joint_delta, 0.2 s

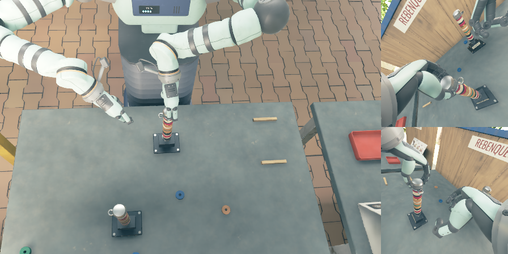R joints 64 75 -54 123 102 -53 57, 435 -123 273, -22 41 -88, 88 48 0, 28, tips 13 11 90, 13 67 92, 5 37 63. L joints 120 35 -101 117 99 -91 149, 431 5 263, 0 0 -100, -98 -20 0, 31, tips 13 -18 104, 20 -62 105, 5 -61 104. Torso joints 264. Base. Camera 899 -55 1142, -42 13 -90, 9 99 10

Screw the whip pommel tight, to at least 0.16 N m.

R500500500500500500500501t500500500i500500500m500500500 L411591563550355615215485t501488498i500506499m500505499 B500500500
